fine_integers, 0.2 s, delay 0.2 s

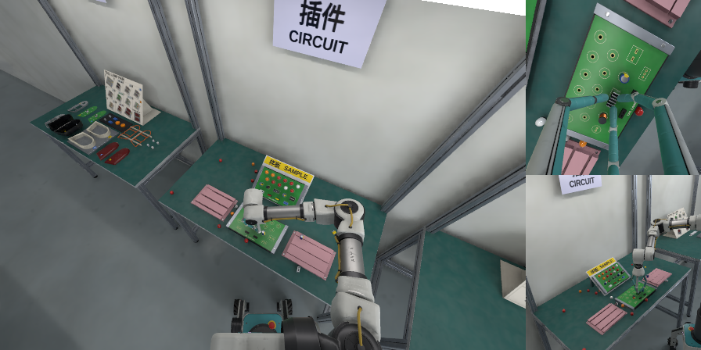R 509 41 814, 0 0 -100, -83 56 0, 19, tips 0 -18 200, 13 8 198, -13 7 198. Base. Camera 76 -5 1881, 58 0 -81, 0 -100 0
50943,4059,81405,-14744,27706,35,1907,0,-1786,19960,1282,793,19839,-1288,743,19829,0,0,0

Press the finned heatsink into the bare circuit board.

50847,4076,83554,-14737,27708,42,2690,0,-1740,19916,1812,1043,20041,-1774,1039,20033,0,0,0
